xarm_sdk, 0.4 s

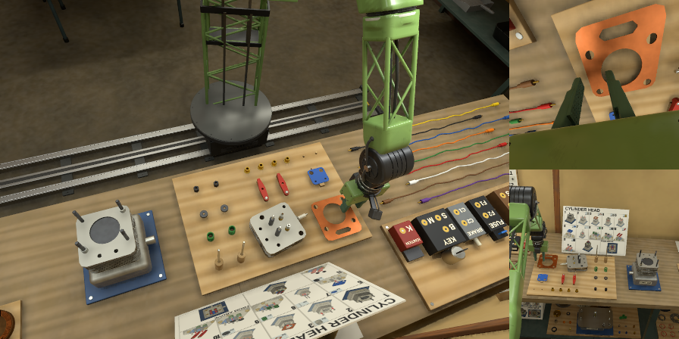R 948 327 36, 0 0 -100, 31 -95 0, 37. Base. Camera 1339 -40 864, -53 9 -85, 4 100 9
arm.set_servo_cartesian([948.3, 327.1, 35.6, 179.9, 0.0, 17.8])
arm.set_gripper_position(306)
base.move(0.0, 0.0, 0.0)

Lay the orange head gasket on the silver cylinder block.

arm.set_servo_cartesian([948.8, 325.8, 24.7, 180.0, 0.0, 17.8])
base.move(0.1, -0.1, 0.0)
